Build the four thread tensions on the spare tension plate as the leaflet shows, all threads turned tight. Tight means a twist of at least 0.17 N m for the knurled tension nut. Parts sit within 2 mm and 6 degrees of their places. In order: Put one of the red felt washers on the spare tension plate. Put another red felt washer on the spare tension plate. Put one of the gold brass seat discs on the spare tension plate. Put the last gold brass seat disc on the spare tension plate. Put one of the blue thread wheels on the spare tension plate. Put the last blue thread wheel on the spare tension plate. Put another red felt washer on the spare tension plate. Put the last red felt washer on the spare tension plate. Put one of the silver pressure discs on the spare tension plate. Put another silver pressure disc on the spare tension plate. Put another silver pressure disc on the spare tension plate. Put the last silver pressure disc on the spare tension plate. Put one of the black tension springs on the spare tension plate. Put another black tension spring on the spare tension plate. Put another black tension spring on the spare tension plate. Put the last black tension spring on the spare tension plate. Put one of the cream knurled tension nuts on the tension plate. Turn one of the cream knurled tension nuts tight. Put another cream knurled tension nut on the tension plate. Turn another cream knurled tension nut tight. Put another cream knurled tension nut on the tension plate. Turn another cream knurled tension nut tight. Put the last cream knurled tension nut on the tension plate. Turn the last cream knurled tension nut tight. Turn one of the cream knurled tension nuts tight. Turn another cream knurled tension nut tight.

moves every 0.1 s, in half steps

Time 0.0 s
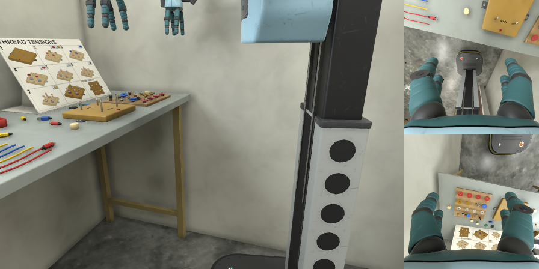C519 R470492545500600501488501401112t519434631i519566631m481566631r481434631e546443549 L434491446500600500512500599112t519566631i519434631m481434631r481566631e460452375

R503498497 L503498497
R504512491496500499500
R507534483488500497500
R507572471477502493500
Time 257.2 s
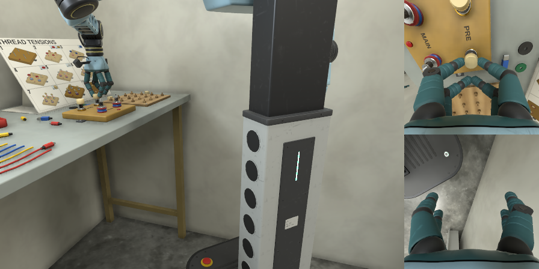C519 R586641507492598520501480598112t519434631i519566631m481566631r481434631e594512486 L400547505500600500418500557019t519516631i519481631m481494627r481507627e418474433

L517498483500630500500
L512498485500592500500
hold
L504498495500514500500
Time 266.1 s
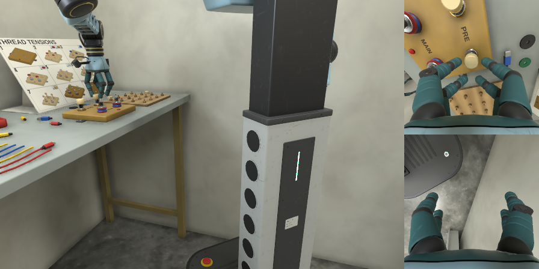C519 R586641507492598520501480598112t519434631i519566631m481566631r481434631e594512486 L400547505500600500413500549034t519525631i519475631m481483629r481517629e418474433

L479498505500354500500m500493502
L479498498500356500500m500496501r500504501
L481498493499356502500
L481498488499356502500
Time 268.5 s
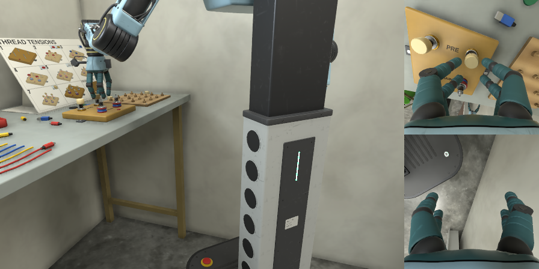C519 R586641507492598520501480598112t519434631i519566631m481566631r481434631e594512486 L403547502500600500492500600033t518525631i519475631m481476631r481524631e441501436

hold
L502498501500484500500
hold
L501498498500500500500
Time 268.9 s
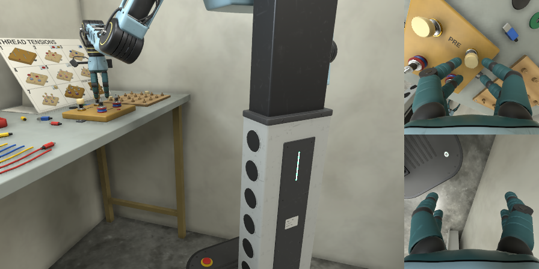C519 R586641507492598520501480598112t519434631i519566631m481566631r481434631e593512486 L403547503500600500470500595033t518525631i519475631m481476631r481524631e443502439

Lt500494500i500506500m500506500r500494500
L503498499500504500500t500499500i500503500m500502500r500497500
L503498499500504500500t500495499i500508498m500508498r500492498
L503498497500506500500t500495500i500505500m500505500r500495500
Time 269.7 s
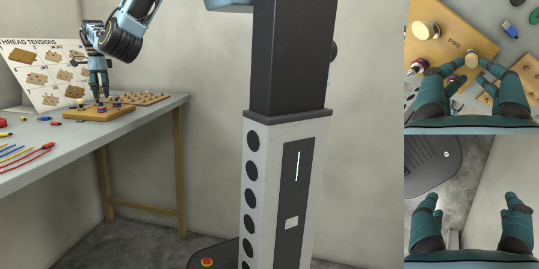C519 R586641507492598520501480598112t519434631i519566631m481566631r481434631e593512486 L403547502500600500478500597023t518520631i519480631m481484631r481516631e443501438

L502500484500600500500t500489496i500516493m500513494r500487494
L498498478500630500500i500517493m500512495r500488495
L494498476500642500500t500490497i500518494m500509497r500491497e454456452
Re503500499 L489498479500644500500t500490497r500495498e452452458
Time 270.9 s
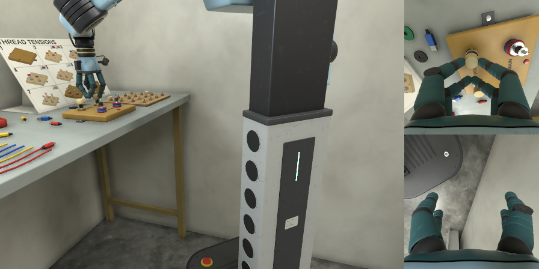C519 R586641507492598520501480598112t519434631i519566631m481566631r481434631e594512486 L395547498500600500580500439019t518517631i519482631m481494627r481506627e424482428

L488498519500644500500
L492498520500644500500
L498498523500644500500
L504498523500644500500
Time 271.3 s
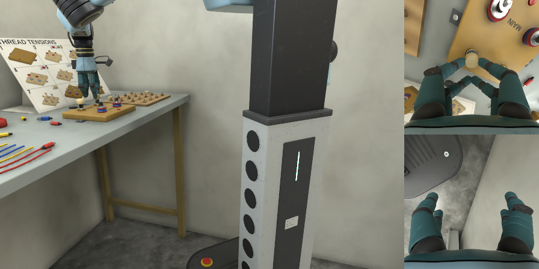C519 R586641507492598520501480598112t519434631i519566631m481566631r481434631e594512486 L393547501500600500504500400019t518518631i519482631m481494627r481506627e422479431

L509498521500644500500
L513498520500644500500
L517498517500644500500
L521498513500644500500
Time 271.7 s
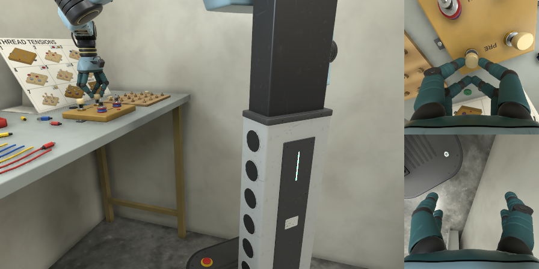C519 R586641507492598520501480598112t519434631i519566631m481566631r481434631e594512486 L395547505500600500426500433019t518517631i519482631m481494627r481506627e420478434

L523498507500644500500
L525498503500644500500
L524500499500644500500
L524498492500644500500
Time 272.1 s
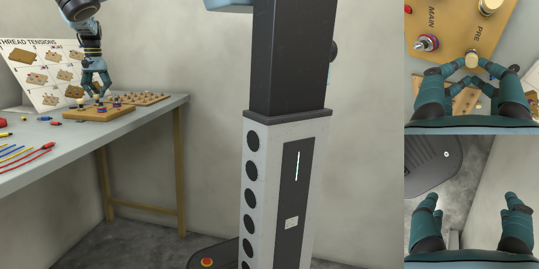C519 R586641507492598520501480598112t519434631i519566631m481566631r481434631e594512486 L399547506499600500401500514019t519517631i519482631m481494627r481506627e419475434

L522498487501644498500
L519498484501644498500
L516498482500636500500
L510498487500594500500
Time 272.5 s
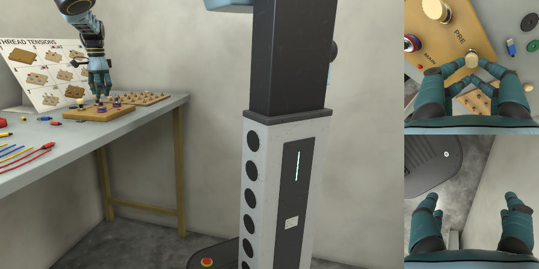C519 R586641507492598520501480598112t519434631i519566631m481566631r481434631e594512486 L402547504500600500447500585019t518517631i519482631m481494627r481506627e417472432

L506498491500548500500
hold
hold
hold
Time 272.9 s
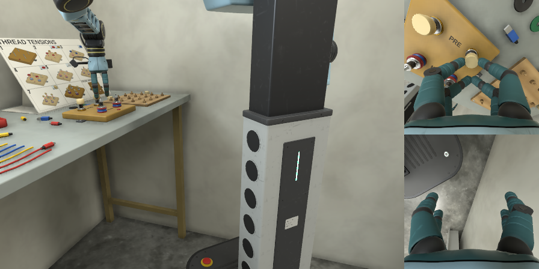C519 R586641507492598520501480598112t519434631i519566631m481566631r481434631e594512486 L402547503500600500466500594019t518517631i519482631m481494627r481506627e417471431

L503498499500496500500t500492497i500513495m500504498r500496498
L502498501500484500500t500497499i500504498m500501499r500499499
L497498507500444500500t500501500i500499500m500499500r500501500
L493498512500400500500t500503500i500497500m500497500r500503500
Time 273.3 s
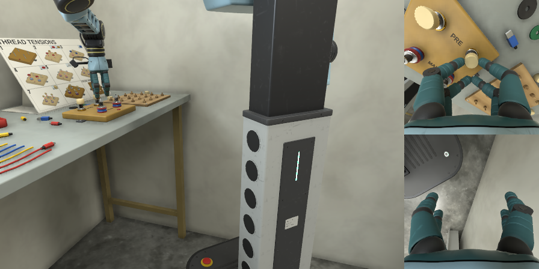C519 R586641507492598520501480598112t519434631i519566631m481566631r481434631e594512486 L402547504500600500449500586022t518519631i519480631m481493628r481507627e417471431

L488498515500370500500t500505500i500495500m500495500r500505500
L484500513499358502500t500507500i500493500m500488502r500512502
L481498510499356502500t500504500i500496500m500487503r500513503
L480498503500356500500t500501500i500499500m500489503r500511503
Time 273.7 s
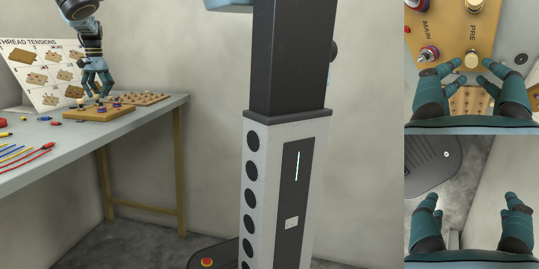C519 R586641507492598520501480598112t519434631i519566631m481566631r481434631e594512486 L399547506500600500402500518034t518525631i519475631m481481630r481519629e419475434

L479498498500356500500m500493502r500507502
L480500492500354500500m500496501r500504501
L481500488499354502500
L485498483499356502500
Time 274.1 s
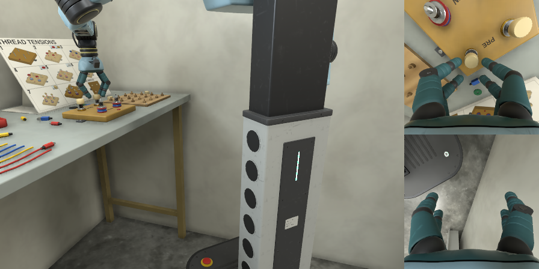C519 R586641507492598520501480598112t519434631i519566631m481566631r481434631e594512486 L395547505500600500424500435033t518524631i519475631m481477631r481523631e420477434

L490498481500356500500m500499500r500501500
L494498478500356500500
L497498475500356500500
L501498475499356502500
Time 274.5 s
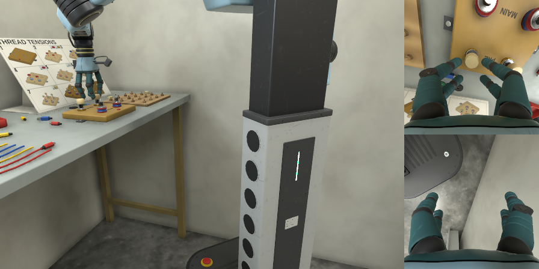C519 R586641507492598520501480598112t519434631i519566631m481566631r481434631e594512486 L393547501501600500502500400033t518524631i519475631m481476631r481524631e421479432

L507498477499354502500
L513498479500354500500
L518498481500356500500
L521498485500356500500
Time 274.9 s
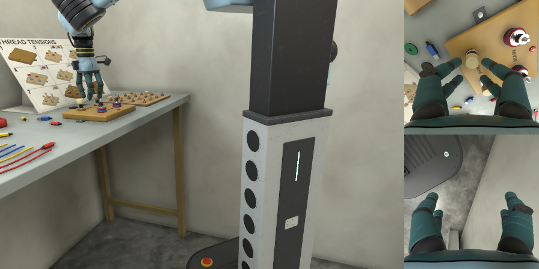C519 R586641507492598520501480598112t519434631i519566631m481566631r481434631e594512486 L395547498500600500578500438033t518524631i519475631m481476631r481524631e424481428

L524500488500356500500
L526500493500354500500
L525500497500354500500
L525498503499354502500
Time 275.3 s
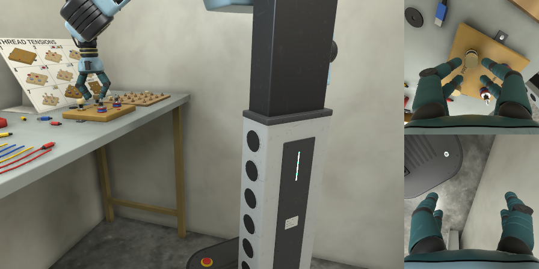C519 R586641507492598520501480598112t519434631i519566631m481566631r481434631e594512486 L399547497500600500598499522033t518524631i519476631m481476631r481524631e428487426

L522498509499356502500
L520498514500356500500
L517500517500356500500
L513500520500356500500e538540539
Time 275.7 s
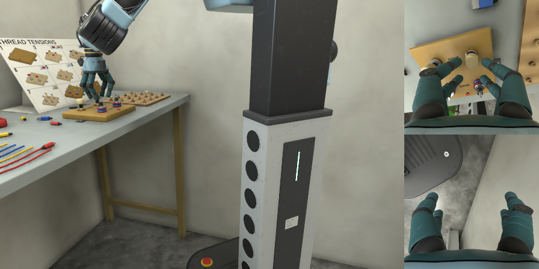C519 R586641507492598520501480598112t519434631i519566631m481566631r481434631e594512486 L402547499500600501545499589033t518524631i519476631m481476631r481524631e435495430

L509498521498356499500e538536545
L505498521498364499500e535532546
L503498514499404502500
L502498507499450502500
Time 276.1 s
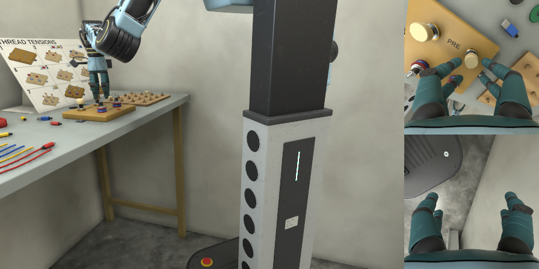C519 R586641507492598520501480598112t519434631i519566631m481566631r481434631e594512486 L403547503500600500475500597033t518524631i519476631m481476631r481524631e442501437

L502498501
hold
hold
L503500499500504500500t500494500i500506500m500506500r500495500
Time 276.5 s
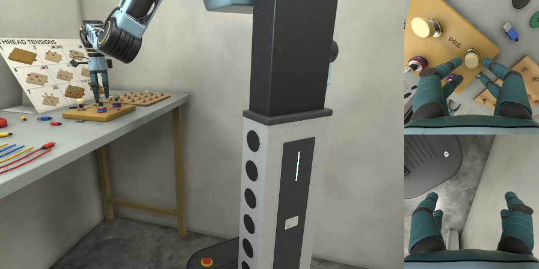C519 R586641507492598520501480598112t519434631i519566631m481566631r481434631e594512486 L403547503500600500471500596032t518524631i519476631m481476631r481524631e442502438

L503498499500506500500t500497499i500505499m500504499r500496499
L503498499500506500500t500489496i500518494m500518494r500482494
L501498496500506500500t500496500i500505500m500504500r500496500
L501498496500510500500t500503502i500498501m500502502r500499502
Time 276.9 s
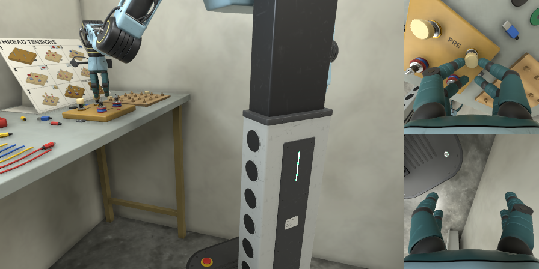C519 R586641507492598520501480598112t519434631i519566631m481566631r481434631e594512486 L403547502500600500475500597021t518519630i519481631m481486629r481514629e442501438

L501498496500520500500m500499503r500501503
L504500491500556500500t500491496i500516494m500512495r500488495
L502500484500596500500t500478490i500533484m500529484r500471484
L498498478502624501500t500473486i500541475m500535476r500465476
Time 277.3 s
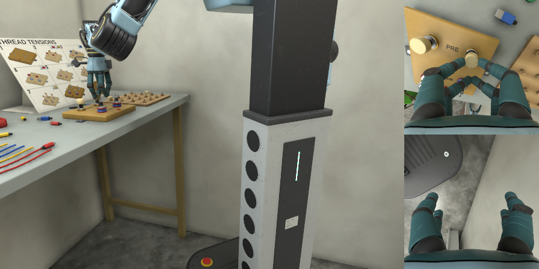C519 R586641507492598520501480598112t519434631i519566631m481566631r481434631e594512486 L403547501500600500513500599018t518517629i519483630m481495627r481505626e440500435

L494498478502636501500m500527481r500473481e457456455
L490498481500638500500t500475488r500474482e455452461
L487498484500638500500
L484498487501638498500i500538476m500525482r500475483
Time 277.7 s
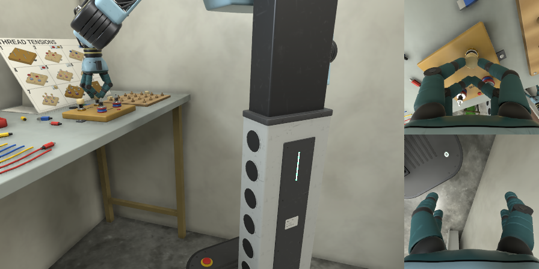C519 R586641507492598520501480598112t519434631i519566631m481566631r481434631e593512486 L401547497500600500582501557017t518517629i519483630m481495627r481505626e432492428

L482498491501638498500
L480498496500638500500t500476489m500525483
L480496501500638500500
L481498505500638500500t500477489i500537477m500524483r500476484
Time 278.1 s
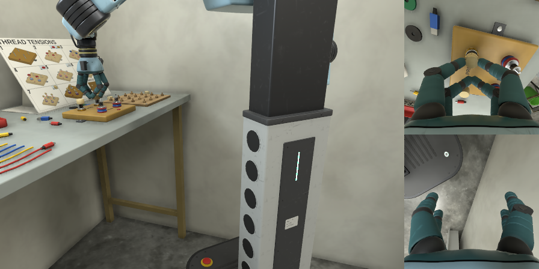C519 R586641507492598520501480598112t519434631i519566631m481566631r481434631e593512486 L397547497500600500597500476017t518517630i519483630m481495627r481505626e427485426

L481498510501638498500
L484498513501638498500
L489498517500638500500
L493498519500638500500
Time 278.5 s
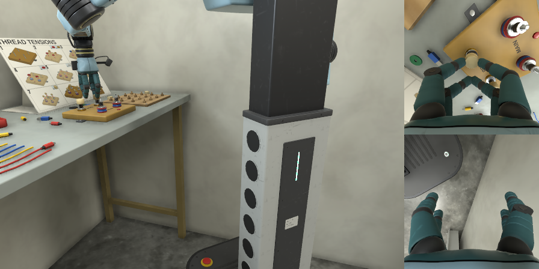C519 R586641507492598520501480598112t519434631i519566631m481566631r481434631e593512486 L394547499500600500547500412017t518517630i519483630m481495627r481505626e423480429

L496498520500638500500
L500498522500638500500
L505498521500632500500
L509498516500610500500
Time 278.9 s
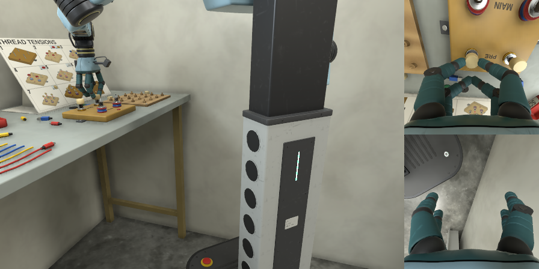C519 R586641507492598520501480598112t519434631i519566631m481566631r481434631e593512486 L393547503500600500468500405017t518517630i519483630m481495627r481505626e421478433

L508496512502580501500
L507496505502546501500
hold
L504498500500506500500
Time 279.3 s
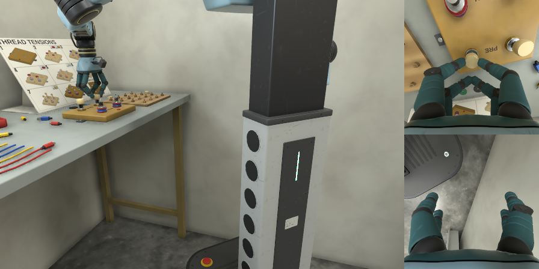C519 R586641507492598520501480598112t519434631i519566631m481566631r481434631e593512486 L394547504500600500443500418017t518517630i519483630m481495627r481505626e420478433

L503498499
hold
hold
L503496499499502502500i500538476m500525483r500475483
L504496500500506500500t501476488i500539474m500526481r500474482
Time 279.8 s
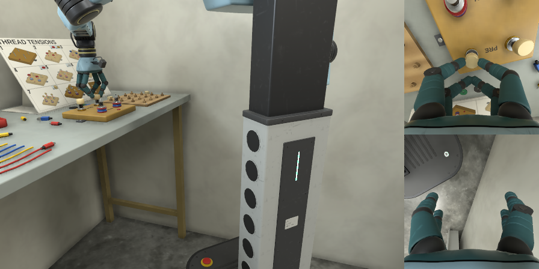C519 R586641507492598520501480598112t519434631i519566631m481566631r481434631e593512486 L394547504500600500442500419017t518517630i519483630m481495627r481505626e420478433

L504496501500518500500
L507496503500534500500
L510496506500560500500
L514496508500580500500
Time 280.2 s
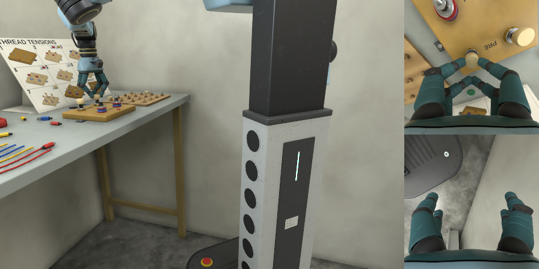C519 R586641507492598520501480598112t519434631i519566631m481566631r481434631e593512486 L395547505500600500424500435017t519517630i519483630m481495627r481505626e420477434

L515498506500582500500
L514498503499572502500
L512496503499558502500
L511496500500548500500
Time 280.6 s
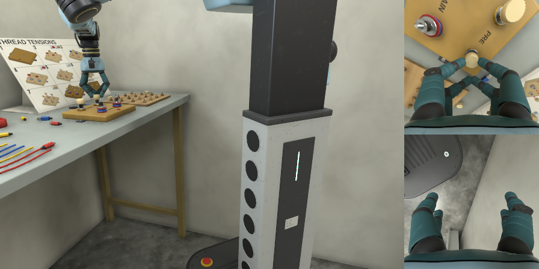C519 R586641507492598520501480598112t519434631i519566631m481566631r481434631e593512486 L397547506500600500404500473017t519517630i519483630m481495627r481505626e419476435

L507496498500530500500
L505496498500516500500
hold
hold
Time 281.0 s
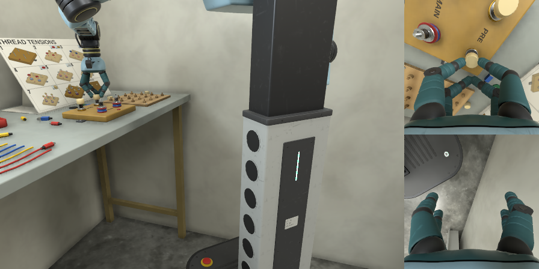C519 R586641507492598520501480598112t519434631i519566631m481566631r481434631e593512486 L397547506500600500401500483017t519517629i519483630m481495627r481505626e419476434

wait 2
L503496499500506500500
L505496498500518500500
L509496499500536500500
L513498499499560502500
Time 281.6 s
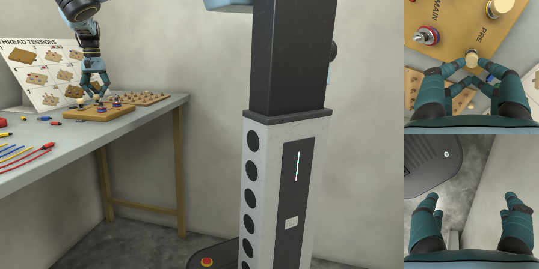C519 R586641507492598520501480598112t519434631i519566631m481566631r481434631e593512486 L398547506500600500400500492017t519517629i519483630m481495627r481505626e419476434

L516498498499580502500
L515496495500582500500
L513496494500572500500
L511496494500558500500
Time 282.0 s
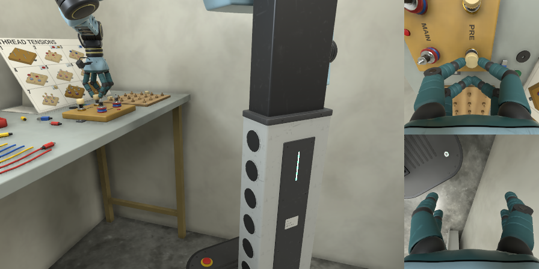C519 R586641507492598520501480598112t519434631i519566631m481566631r481434631e593512486 L400547506500600500407500538017t520517630i519483630m481495627r481505626e418474434

L509496495500548500500t499476488i501539473
L506496496500532500500i501539473
Li501540473
Li501540473
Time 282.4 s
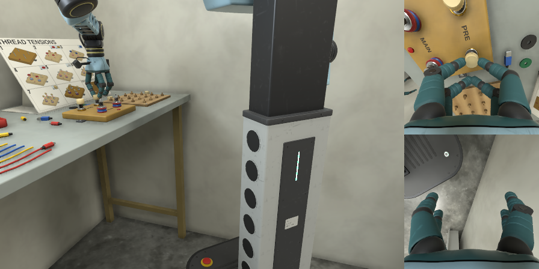C519 R586641507492598520501480598112t519434631i519566631m481566631r481434631e593512486 L401547505500600500418500557018t519517630i519483630m481495627r481505626e418474433

Li501540473
Lt500476489i501540473
Li501539473
L501498496499502502500i501539473
L501498496499506502500i501539473
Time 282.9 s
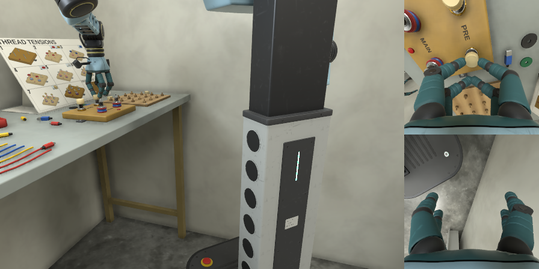C519 R586641507492598520501480598112t519434631i519566631m481566631r481434631e593512486 L401547505500600500419500558017t519517630i519484630m481495627r481505626e418473433

L502496494500518500500i501539473
L505496493500532500500i501539473
L506496491500544500500i501539473
L506498491499552502500i502539473
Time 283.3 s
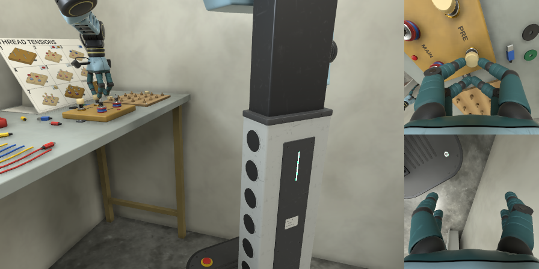C519 R586641507492598520501480598112t519434631i519566631m481566631r481434631e593512486 L402547505500600500429500571017t519517630i519484630m481495627r481505626e418473432

L504498491499552502500i502539473
L504496491500546500500i502539473
L501496492500532500500i502539473
Li502539473
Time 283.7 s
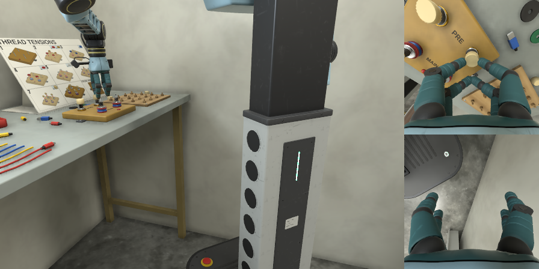C519 R586641507492598520501480598112t519434631i519566631m481566631r481434631e593512486 L403547504500600500451500587017t519517630i519484630m481495627r481505626e417472432

Li502539474
Li502539473
Li502539473
Lt499481492i502531482m500521487r500480487
L496496499500496500500t500493498i501512496m500507496r500493496
L496496499500490500500t500501500i500499500m500499500r500501500
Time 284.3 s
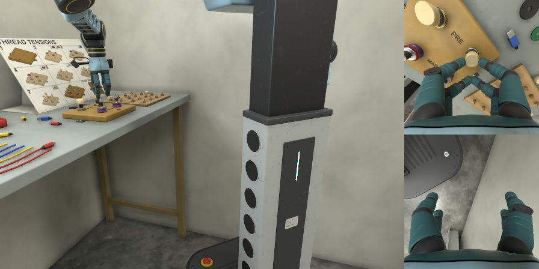C519 R586641507492598520501480598112t519434631i519566631m481566631r481434631e593512486 L403547504501600500452500588019t519518630i519483631m481494627r481506627e417471431

L496498500499478502500t500503500i500497500m500497500r500503500
L494498504499460502500t500505500i500496499m500496500r500504500
L493498508499426502500t500508500i500493499m500486502r500513502
L489498511502392501500i500493500m500485503r500515503
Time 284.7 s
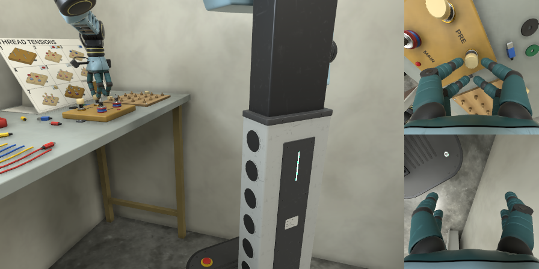C519 R586641507492598520501480598112t519434631i519566631m481566631r481434631e593512486 L401547505500600500428500569032t519525630i519477630m481486628r481514628e418472432

L485498511502370501500t500502501i500496501m500487503r500513503
L482498508500362500500m500492502r500509502
L481498503500360500500m500495501
L482500497500360500500r500503501
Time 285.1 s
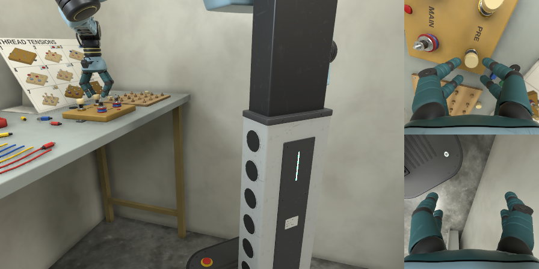C519 R586641507492598520501480598112t519434631i519566631m481566631r481434631e593512486 L398547506500600500400500493035t519526631i519474631m481476631r481525630e419476434

L481498493500360500500
L483498489499368502500
L488498491499408502500
hold
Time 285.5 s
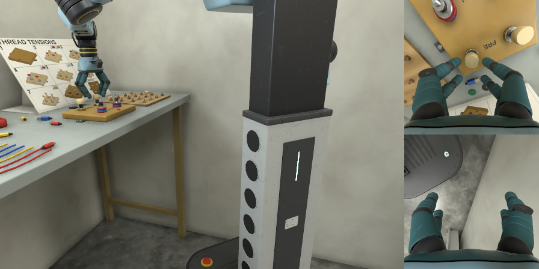C519 R586641507492598520501480598112t519434631i519566631m481566631r481434631e593512486 L395547505500600500428500430035t519526631i519474631m481475631r481526631e420477434

L501498496500486500500
hold
hold
L503498499t500494500i500506500m500505500r500494500
Lt500496499i500504499m500503499r500496499
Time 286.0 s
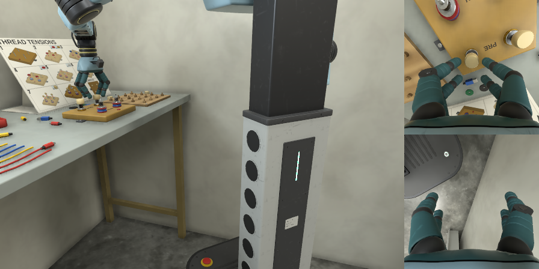C519 R586641507492598520501480598112t519434631i519566631m481566631r481434631e593512486 L395547505500600500430500428033t519524631i519475631m481476631r481525631e420478434

L503498499500502500500t500488497i500518495m500517495r500483495
Lt500495500i500505500m500504500r500496500
L503498499500502500500t500500501i500499501m500502501r500498501
L503498499500502500500t500503501i500497501m500500503r500500503
